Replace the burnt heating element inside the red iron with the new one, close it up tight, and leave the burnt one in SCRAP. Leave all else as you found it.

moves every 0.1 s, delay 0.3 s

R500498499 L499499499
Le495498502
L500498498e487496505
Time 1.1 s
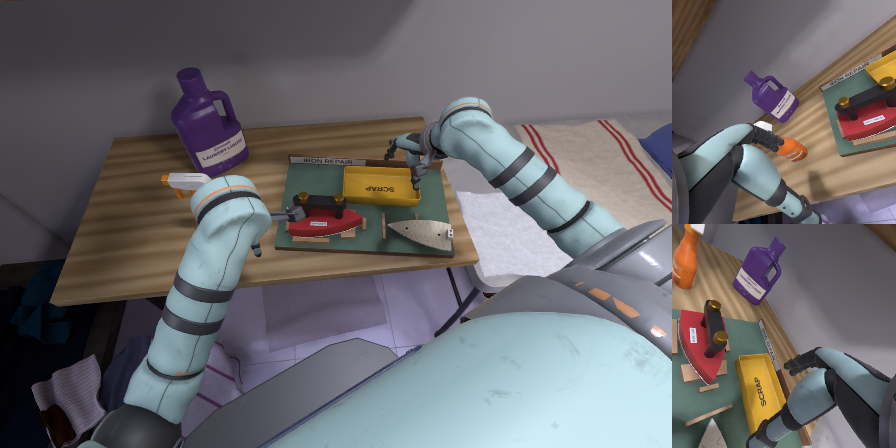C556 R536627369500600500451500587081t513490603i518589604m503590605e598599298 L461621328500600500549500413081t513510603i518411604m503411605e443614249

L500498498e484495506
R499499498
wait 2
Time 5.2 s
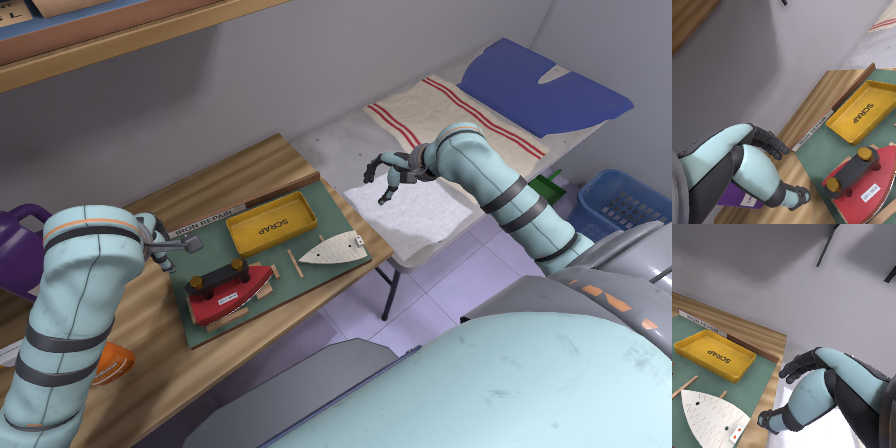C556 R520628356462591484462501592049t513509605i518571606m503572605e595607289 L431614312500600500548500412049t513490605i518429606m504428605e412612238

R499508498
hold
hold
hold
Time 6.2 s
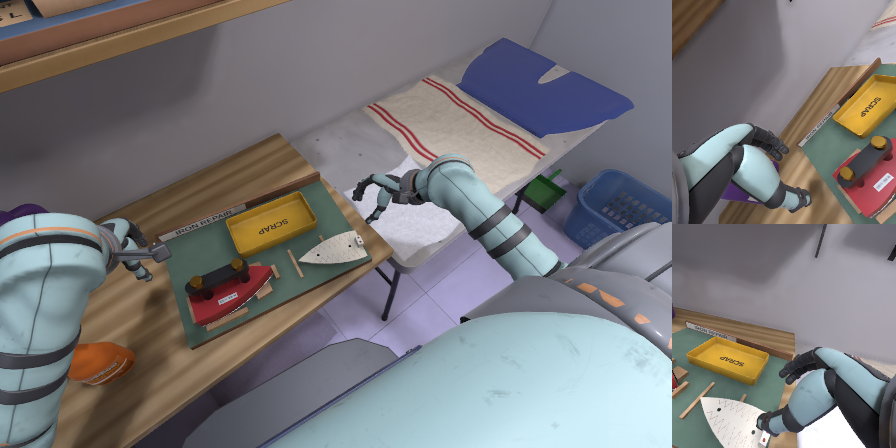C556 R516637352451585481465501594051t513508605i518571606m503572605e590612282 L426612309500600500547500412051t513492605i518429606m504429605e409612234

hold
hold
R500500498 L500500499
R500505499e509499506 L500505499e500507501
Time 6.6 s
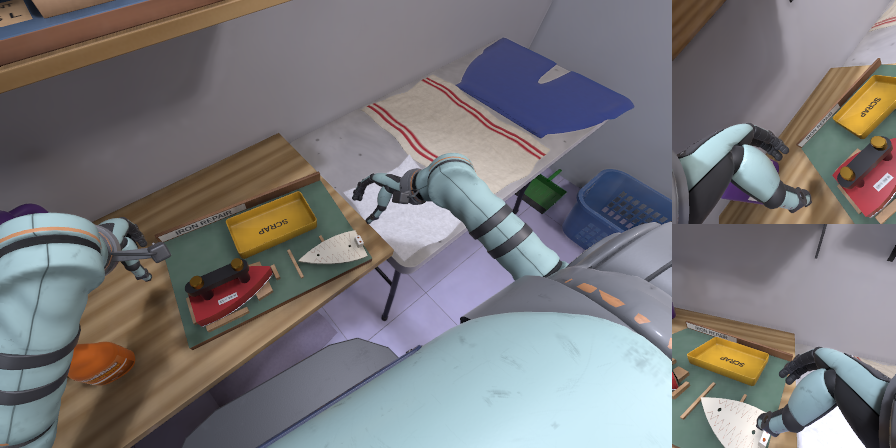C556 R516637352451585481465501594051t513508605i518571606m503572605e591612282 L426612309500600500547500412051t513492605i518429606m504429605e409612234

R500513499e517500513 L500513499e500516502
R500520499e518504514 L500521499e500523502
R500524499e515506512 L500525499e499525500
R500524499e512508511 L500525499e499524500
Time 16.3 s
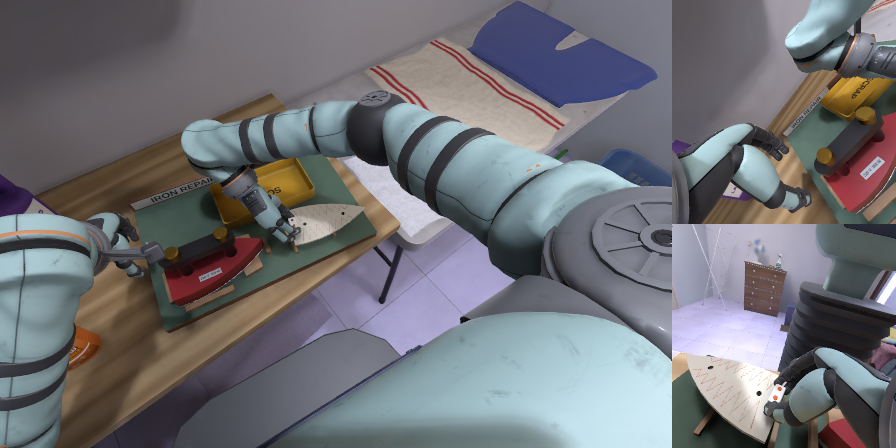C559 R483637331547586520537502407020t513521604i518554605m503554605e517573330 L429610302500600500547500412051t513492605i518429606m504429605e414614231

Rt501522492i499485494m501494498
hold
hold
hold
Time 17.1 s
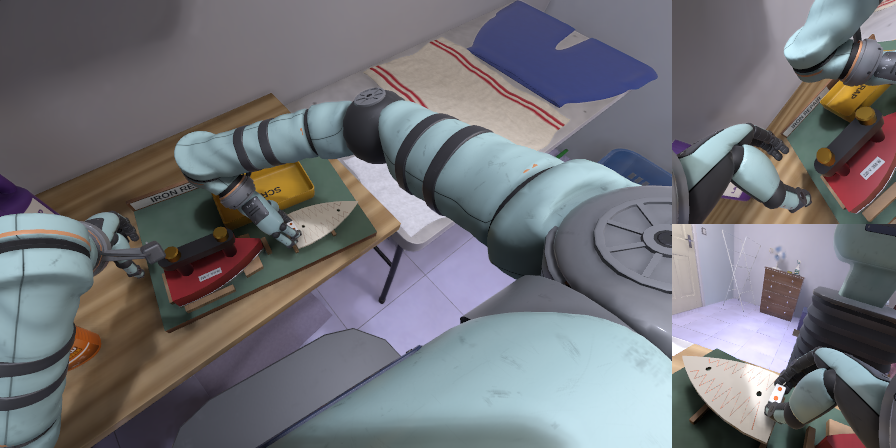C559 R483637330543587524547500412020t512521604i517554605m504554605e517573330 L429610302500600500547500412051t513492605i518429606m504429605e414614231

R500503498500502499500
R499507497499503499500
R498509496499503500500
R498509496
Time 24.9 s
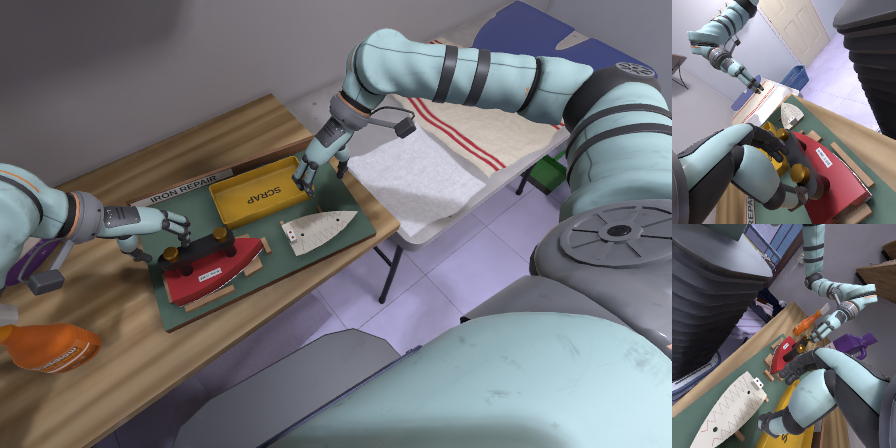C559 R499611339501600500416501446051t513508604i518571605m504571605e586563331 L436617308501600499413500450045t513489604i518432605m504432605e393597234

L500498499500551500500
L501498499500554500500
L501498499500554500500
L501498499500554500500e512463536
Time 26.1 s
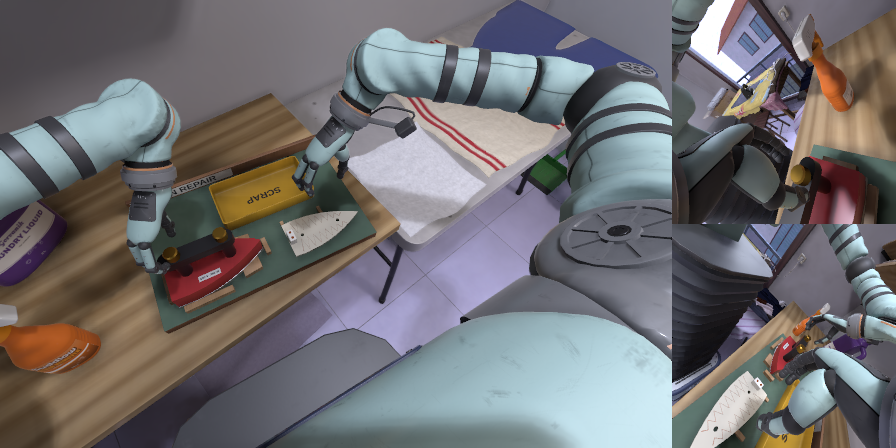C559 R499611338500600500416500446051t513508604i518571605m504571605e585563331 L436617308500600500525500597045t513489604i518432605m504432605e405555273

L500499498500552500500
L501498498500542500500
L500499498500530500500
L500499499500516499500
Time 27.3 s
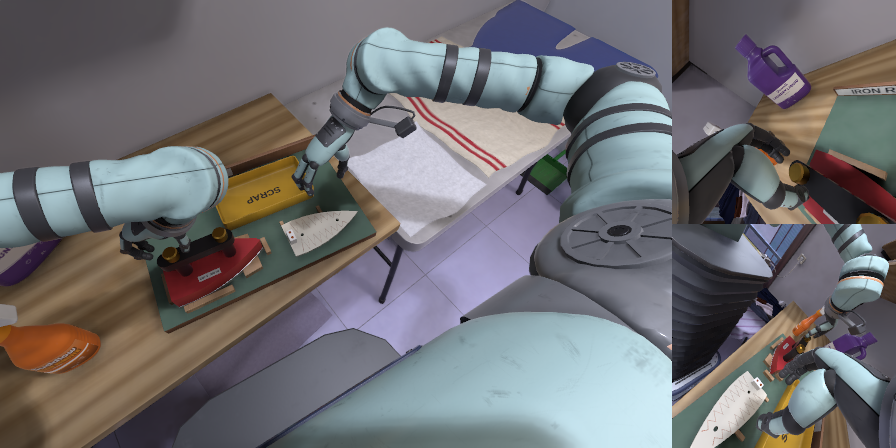C559 R499611339500600500416500446051t513508604i518571605m504571605e585563331 L436618308501600499599500510039t513487604i518435605m504435605e401556271

Lt500498499i500502499m500501499
L500500499500499500500t501490496i500507497m500503498
L500500499500497500500t502482494i499512496m500505498
L500499499501494500500t502481494i499513496m500506498
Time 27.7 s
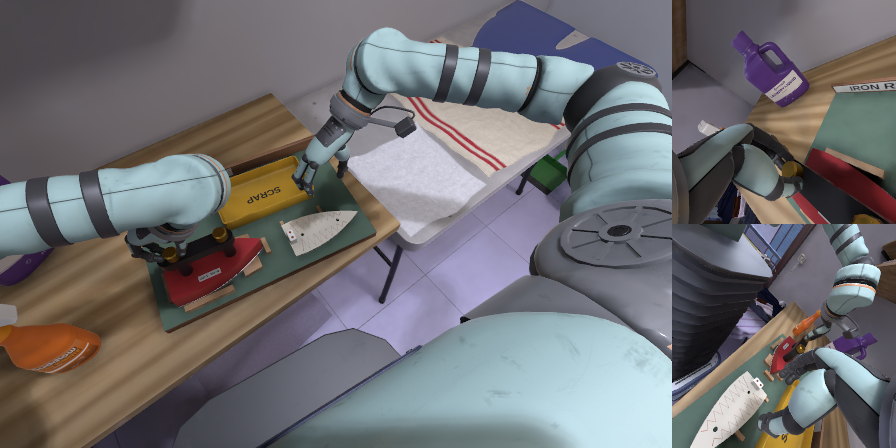C559 R499611339500600500416500446051t513508604i518571605m504571605e586563331 L436621309500600499599500510018t513477605i518446606m504446606e402559270

L500499498501481500500t502481494i499513496m500507498
L500499498500467500500
L499499498500460500500i499513495
L500499499500460500500
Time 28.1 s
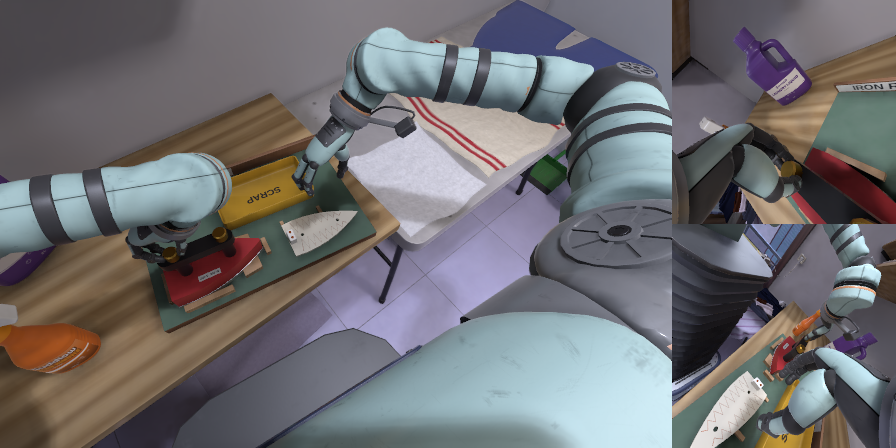C559 R499611339500600500416500446051t513508604i518571605m504571605e585563331 L436622309500600500599500515016t513475604i518447605m503447605e402558271

L500499499500468500500
L500499498500478500500
L500499498500488500500
L500499499
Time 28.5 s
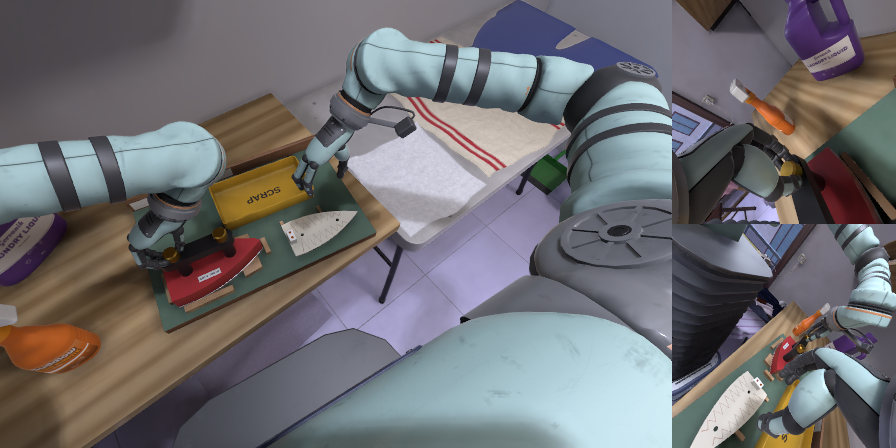C559 R499611338501600500416500446051t513508604i518571605m504571605e585563331 L436622308500600500572500570015t513475604i518447605m503447605e408551276

Lt502484494i499512496
Lt502482493i499513495
L500499499500499499500
L500499499500494499500
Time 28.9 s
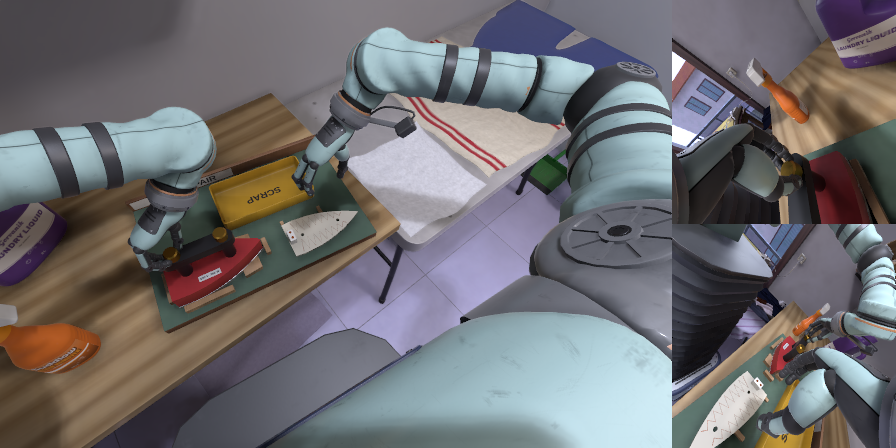C559 R499611338500600500416500446051t513508604i518571605m504571605e586563331 L436622308500600499560501580015t513475604i518447605m503448605e409550276

L500499498501486500500
L500499498501470501500
L500499498500456500500t500485496i499512497m501506498
L500499498500451500500t500487496i500510497m501505498
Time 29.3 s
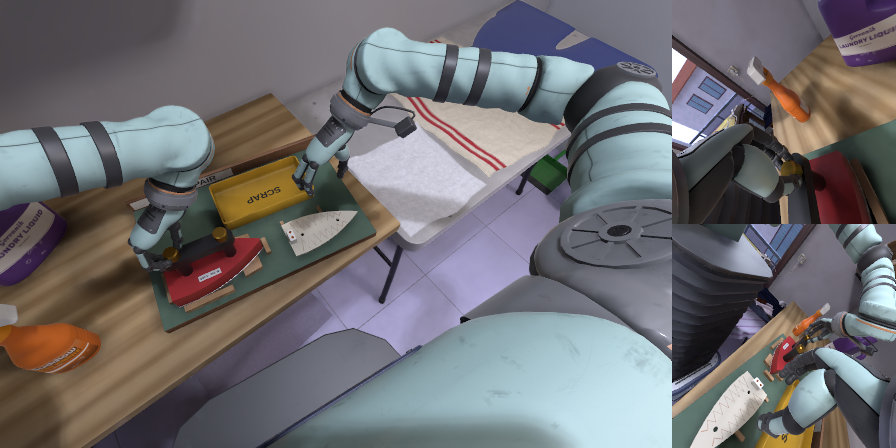C559 R499611339500600500416500446051t513508604i518571605m504571605e586563331 L436622308501600499557500582015t513475604i518447605m503448605e409550276

L500499498500451500500t500485495i499512496
L500499499500450500500t500482494i499514495m501506498
L500499499501450500500t500481493e473512479
L500499498501451500500
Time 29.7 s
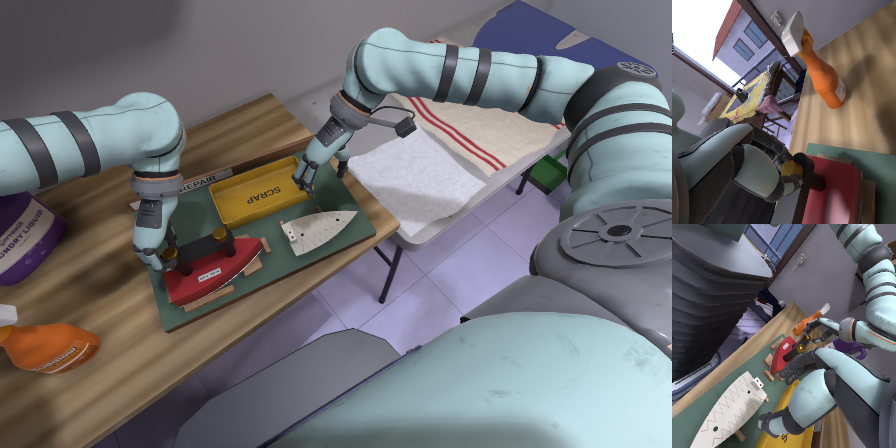C559 R499611338500600500416500446051t513508604i518571605m504571605e586563331 L436622308500600499501501600015t514475604i518446605m503448605e406549275

L500499499500451500500e469515468
L500499499500450500500
L500499499501450500500
L500499499501451500500e476494468
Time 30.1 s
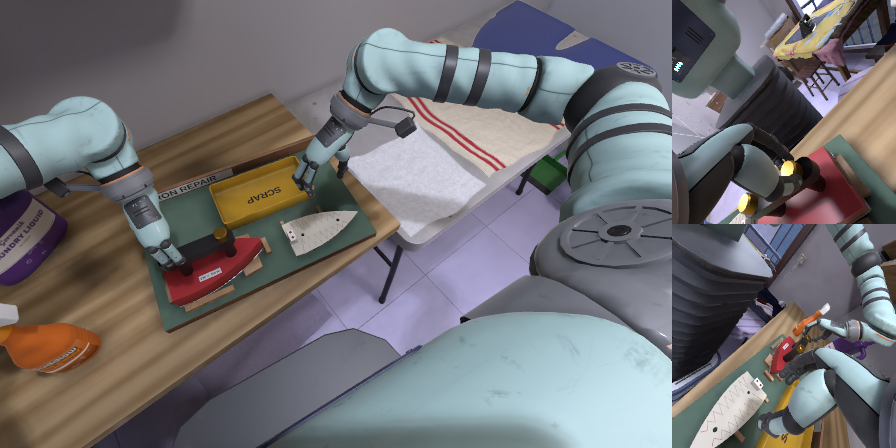C559 R499611339500600500416500446051t513508604i518571605m504571605e586563331 L436622308500600500431500573015t513475604i518447605m504448605e395553266

L500499499500453500500
L500499499500459500500
L500499499501466500500e491483486
L500499499501476500500
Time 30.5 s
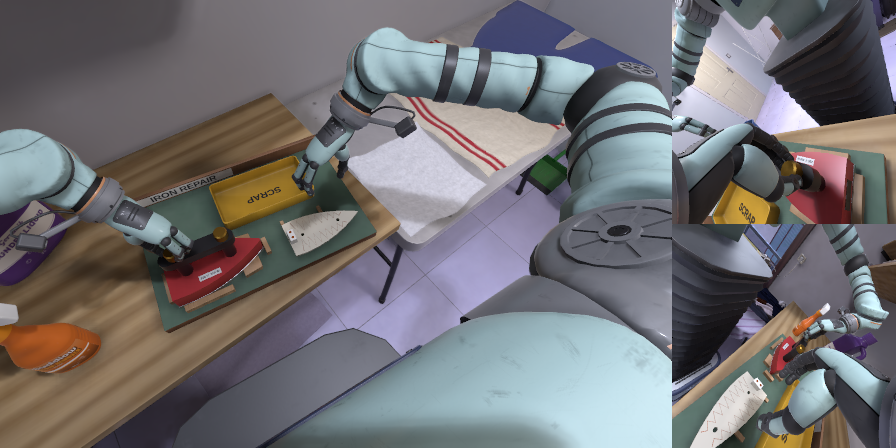C559 R499611339500600500416500446051t513508604i518571605m504571605e586563331 L437621308500600499400500505015t513475604i518447605m504448605e383554251

L500499499500485499500
L500499500500493500500
hold
hold
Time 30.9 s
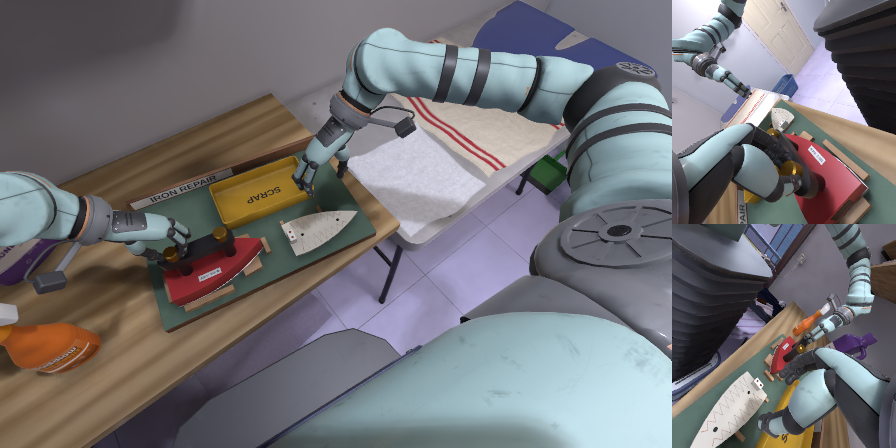C559 R499611339500600500416500446051t513508604i518571605m504571605e585563331 L436621308500600500411500454015t513475604i518447605m504447605e378547245

Lt500486496i499510497m500505498
L500499499500501500500t500495499i500504499m500502499
L500499499500503500500t500501500i500499500m500499500
L499499499500507500500t500501500i500499500
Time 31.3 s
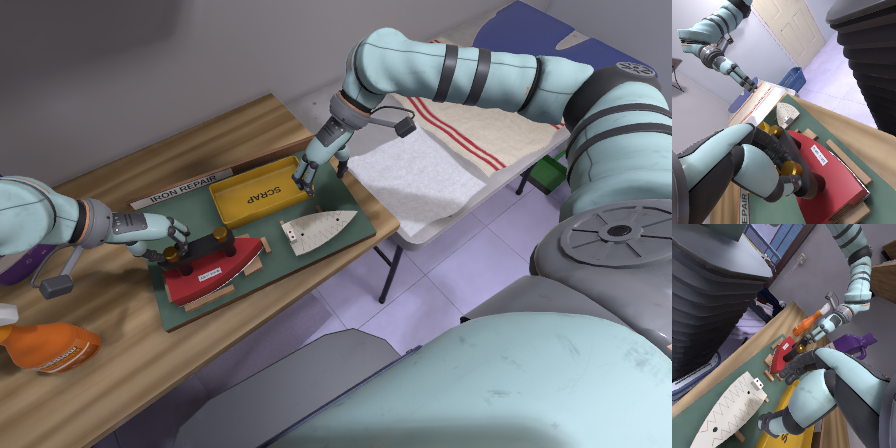C559 R499611339501600500416501446051t513508604i518571605m504571605e585563331 L437621308500600500414500448015t513475604i518447605m503448605e378546244

L499499499500518501500t500501500i500498500m500498500
L500500499500529501500t500502500i500498500m500497500
L500500499500539500500t500505500i500495500m500493500
L500499499500546499500m500493500e518513527
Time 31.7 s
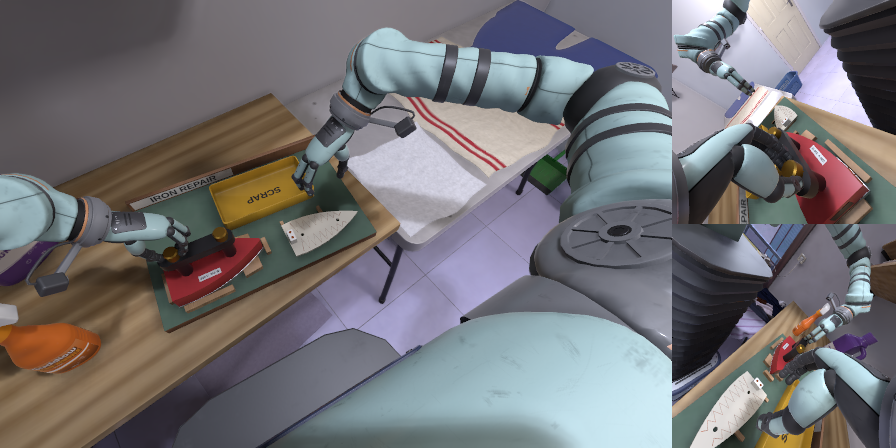C559 R499611339500600500416500446051t513508604i518571605m504571605e585563331 L436621308500600500410500456019t513477604i518444605m503446605e378547244

L500498499500550500500m500496500
L501498499500553500500
L501498499500554500500
L500498499500553501500e533498533
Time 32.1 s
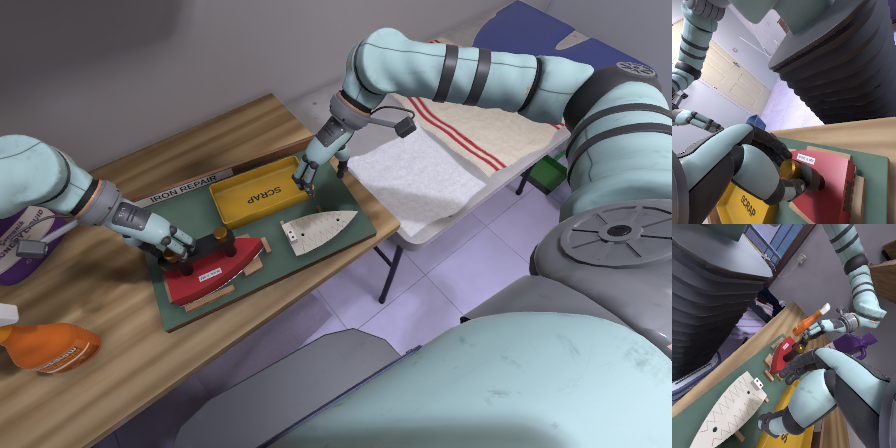C559 R499611339501600500416501446051t513508604i518571605m504571605e586563331 L436622308501600500401501517029t513481604i518440605m503439605e383554251

L500499499500554501500
L500499499501554501500
L499499499501553501500
L499498499501554501500
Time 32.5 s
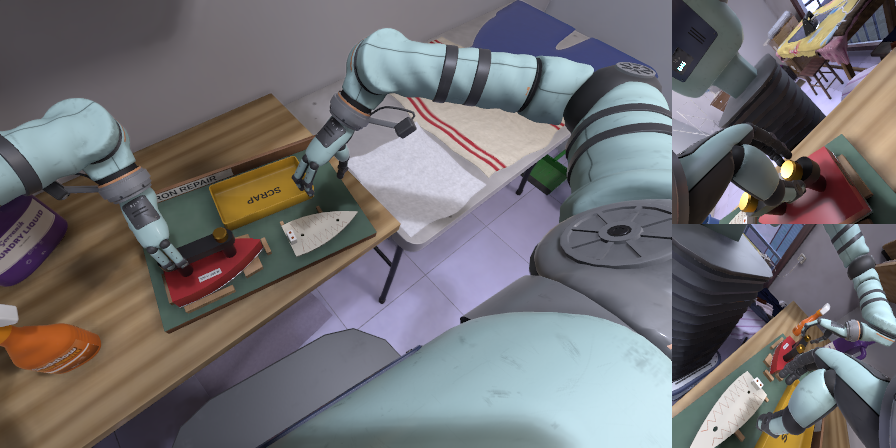C559 R499611339501600500416501446051t513508604i518571605m504571605e586563331 L436622308501600499445501584030t513482604i518439605m503439605e395556265

L499498499501554502500
L499499499501553502500e509495506
L500499499501553501500e503494503
L500498499500553500500e497497499
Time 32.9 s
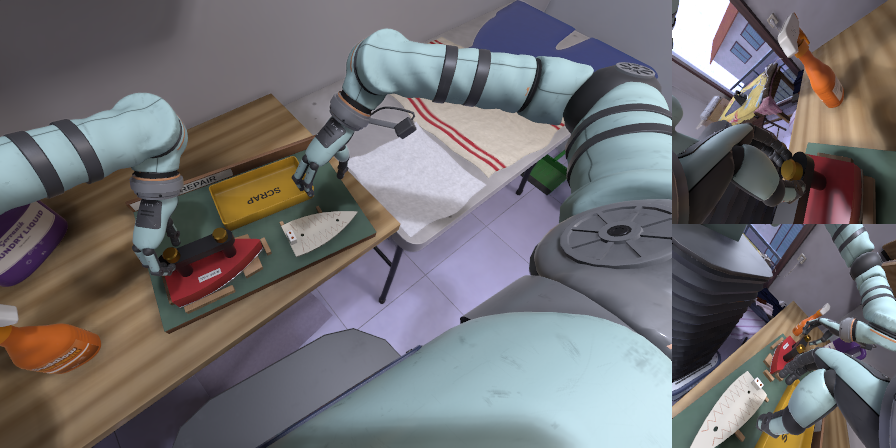C559 R499611338501600500416500446051t513508604i518571605m504571605e585563331 L436622308502600499524500597030t513482604i518439605m503439605e405556273

L500499498500553500500
L500499498501551500500
L500498499501542500500
L499498499500530500500
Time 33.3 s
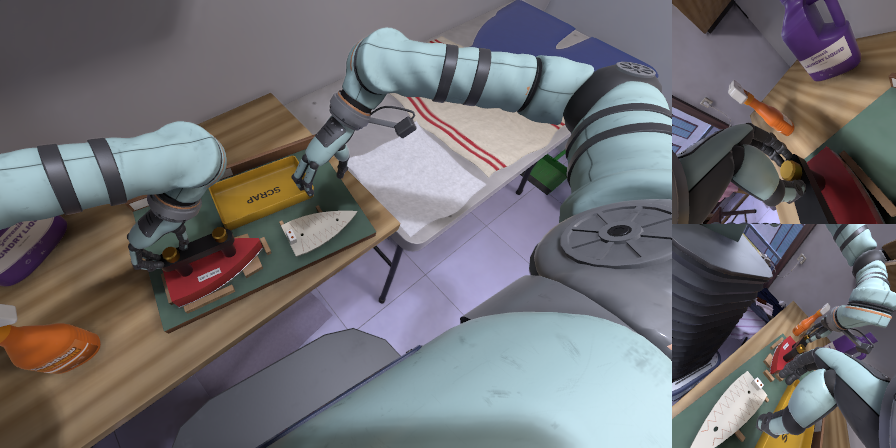C559 R499611338500600500416500446051t513508604i518571605m504571605e585563331 L436621308501600499587500549030t513482604i518439605m503439605e406554274

L500499499500515500500
hold
L500499498500500500500
L500499498
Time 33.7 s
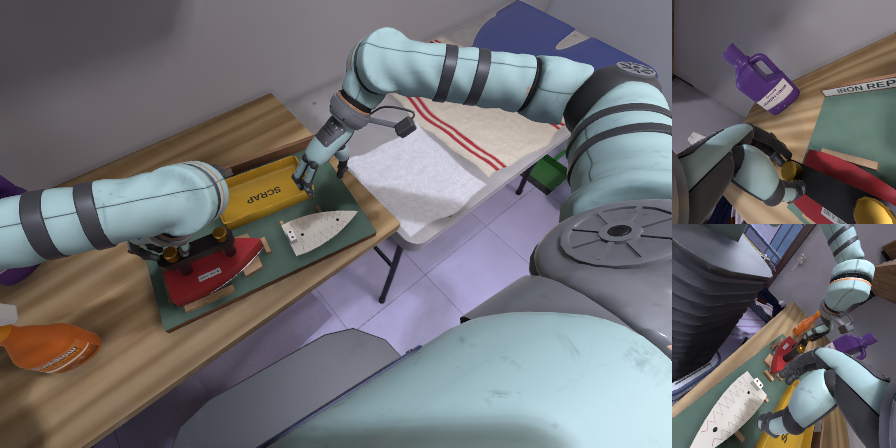C559 R499611339500600500416500446051t513508604i518571605m504571605e586563331 L436621309500600499600500494030t513482604i518439605m503439605e400562268

hold
hold
Lt500495500i500505500m500506500
Lt500490500m500511500
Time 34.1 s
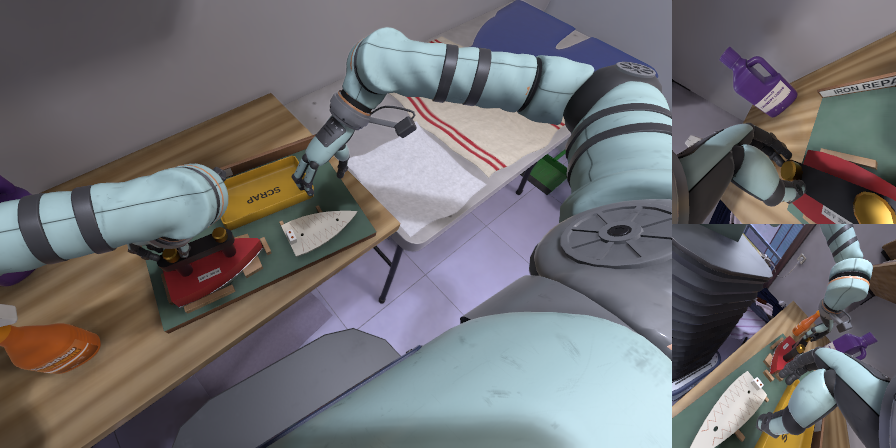C559 R499611339500600500416500446051t513508604i518571605m504571605e585563331 L436621309500600499600500493030t513482604i518439605m503439605e399563268

L500499499500498500500i500506500m500505500
L500499499500493500500t500502500i500506500m500505500
L500499498500475500500t500501500i500504500m500501500
L499499498500456500500t500495499i499503499m500504499
L500498499500447500500t501488497i499506497m500504498e519479516
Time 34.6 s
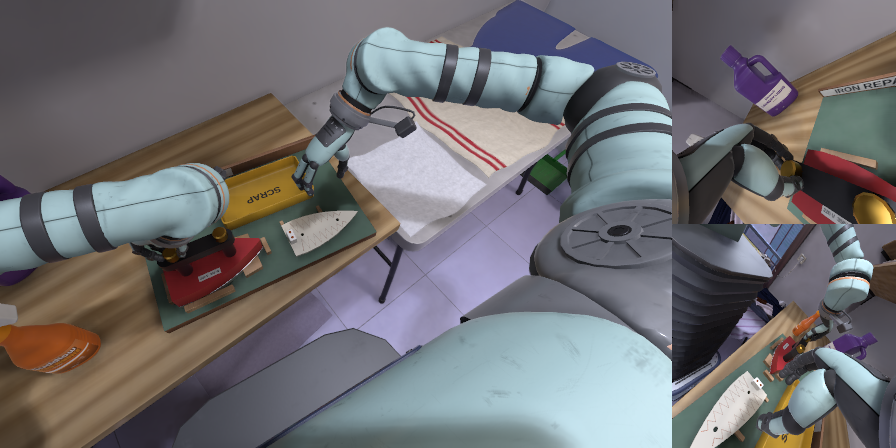C559 R499611339500600500416500446051t513508604i518571605m504571605e585563331 L436622309500600499600500496018t513476605i518444606m503446606e400562268

L500498499500446500500t501484495i499509496m501506497
L500498498500446500500
L499497498500446500500t501486496i500510497
L499497498500447500500m500506498
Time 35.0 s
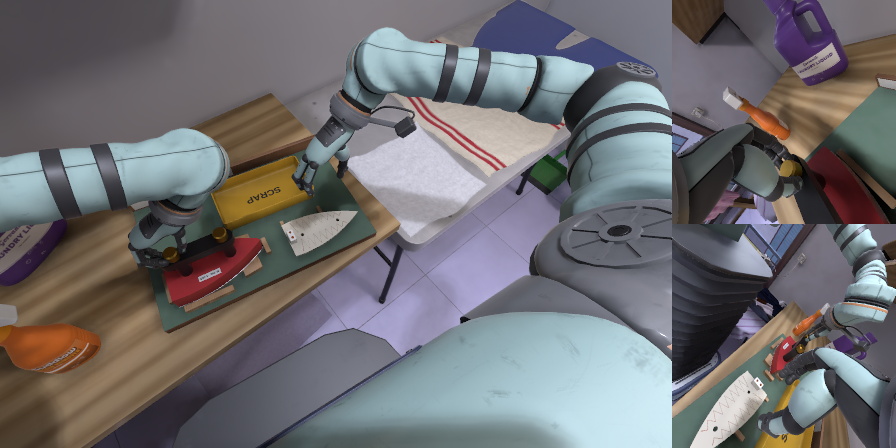C559 R499611339501600500416500446051t513508604i518571605m504571605e585563331 L436622308500600499581500558017t513476604i518446605m503447605e406554274

L499498498500447500500
L499498498500446500500
L500498498500446500500
L500498498500447500500e471510477
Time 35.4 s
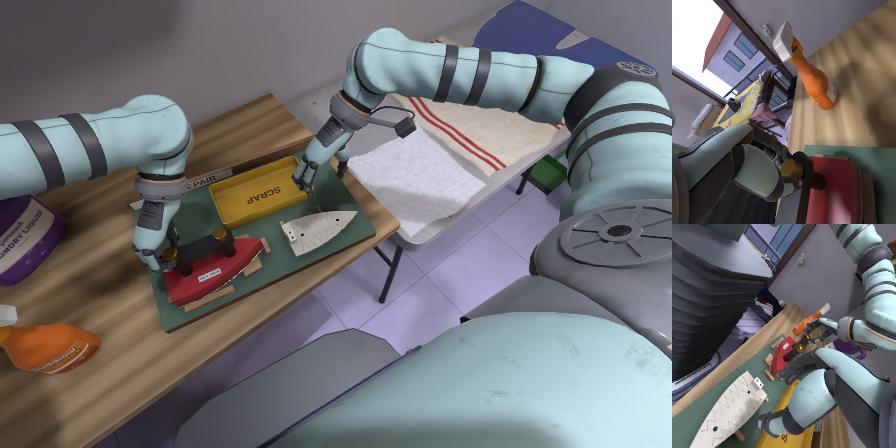C559 R499611338501600500416500446051t513508604i518571605m504571605e586563331 L436622308500600500512500599016t513475604i518446605m504448605e408550275

L500498498500447500500e467517469
L500498498500446500500
L500498498500446500500
L500498498501447500500
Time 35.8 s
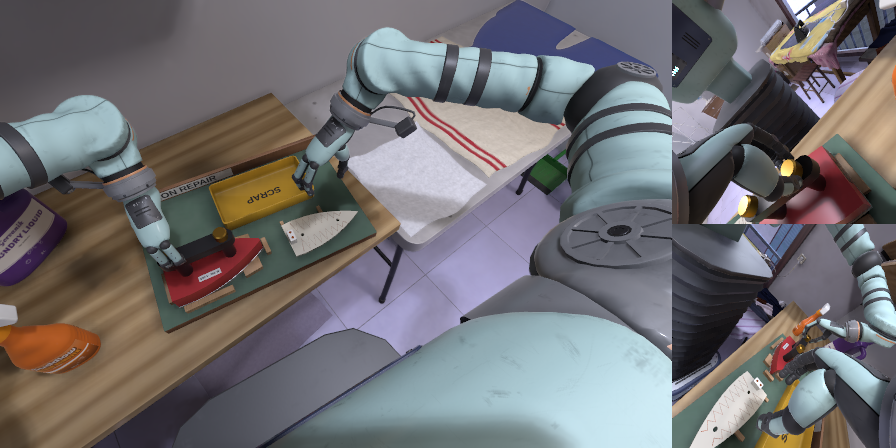C559 R499611338500600500416500446051t513508604i518571605m504571605e586563331 L437622308500600499434500576016t513476604i518447605m503448605e398552268

L500498498501449500500
L500498498501454500500e483486475
L501498498501461499500
L501498498501472499500
